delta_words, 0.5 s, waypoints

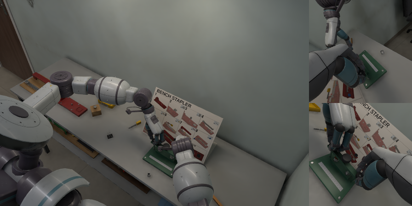R 145 1138 760, 0 100 0, 26 0 97, 17, tips 23 39 153, 34 78 155, 8 76 154. L 14 1136 855, 0 100 0, -67 0 75, 18, tips 21 -38 153, 34 -75 155, 9 -77 155. Base. Camera 1250, 1 71 71, 100 -1 0

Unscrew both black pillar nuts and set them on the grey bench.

R up 1 away 1 ccw 41 tipleft 1 close 17t501520493i498489496m500491496 L left 1 ccw 36 tipright 1 close 15t502482495i498509497m499510496 B500500500
